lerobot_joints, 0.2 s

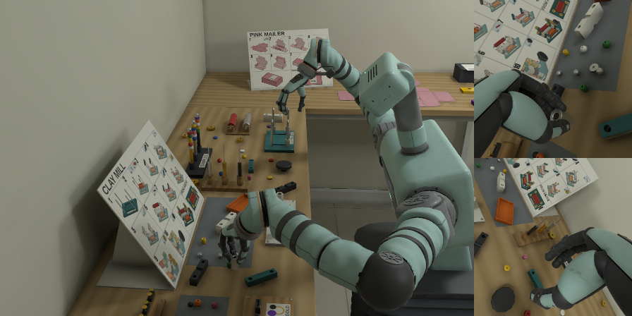R joints 9 94 54 117 145 -112 50, 400 -358 228, -1 0 -100, 91 42 0, 39, tips 12 13 104, 20 65 105, 6 65 105. L joints 86 91 -60 119 110 -63 32, 528 231 80, 1 -1 -100, -79 62 -1, 10, tips 13 -27 104, 20 -48 105, 5 -51 105. Torso joints 126. Base. Camera 416 1172 783, 10 -90 -43, -100 -10 -2
{"right_j1.pos": 9.2, "right_j2.pos": 93.7, "right_j3.pos": 53.6, "right_j4.pos": 117.5, "right_j5.pos": 145.1, "right_j6.pos": -112.1, "right_j7.pos": 49.9, "right_grip.pos": 48, "right_thumb_x.pos": 12.3, "right_thumb_y.pos": 13.5, "right_thumb_z.pos": 104.1, "right_index_x.pos": 20.3, "right_index_y.pos": 65.1, "right_index_z.pos": 105.1, "right_middle_x.pos": 5.6, "right_middle_y.pos": 65.2, "right_middle_z.pos": 104.8, "left_j1.pos": 86.5, "left_j2.pos": 90.8, "left_j3.pos": -59.5, "left_j4.pos": 119.0, "left_j5.pos": 109.5, "left_j6.pos": -62.8, "left_j7.pos": 31.9, "left_grip.pos": 12, "left_thumb_x.pos": 12.7, "left_thumb_y.pos": -27.3, "left_thumb_z.pos": 103.7, "left_index_x.pos": 20.4, "left_index_y.pos": -48.3, "left_index_z.pos": 105.3, "left_middle_x.pos": 4.9, "left_middle_y.pos": -50.7, "left_middle_z.pos": 104.7, "t1.pos": 126.5, "forward.pos": 0.0, "left.pos": 0.0, "turn_left.pos": 0.0}

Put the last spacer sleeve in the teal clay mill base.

{"right_j1.pos": 9.1, "right_j2.pos": 93.2, "right_j3.pos": 53.9, "right_j4.pos": 117.4, "right_j5.pos": 145.2, "right_j6.pos": -112.5, "right_j7.pos": 49.8, "right_grip.pos": 49, "right_thumb_x.pos": 12.4, "right_thumb_y.pos": 13.3, "right_thumb_z.pos": 104.1, "right_index_x.pos": 20.3, "right_index_y.pos": 65.1, "right_index_z.pos": 105.0, "right_middle_x.pos": 5.7, "right_middle_y.pos": 65.3, "right_middle_z.pos": 104.8, "left_j1.pos": 86.7, "left_j2.pos": 90.6, "left_j3.pos": -59.6, "left_j4.pos": 119.2, "left_j5.pos": 109.3, "left_j6.pos": -63.2, "left_j7.pos": 32.5, "left_grip.pos": 0, "left_thumb_x.pos": 14.4, "left_thumb_y.pos": -43.2, "left_thumb_z.pos": 97.8, "left_index_x.pos": 18.1, "left_index_y.pos": -40.1, "left_index_z.pos": 101.3, "left_middle_x.pos": 4.6, "left_middle_y.pos": -42.4, "left_middle_z.pos": 100.9, "t1.pos": 126.5, "forward.pos": -1.6, "left.pos": -13.4, "turn_left.pos": 0.0}
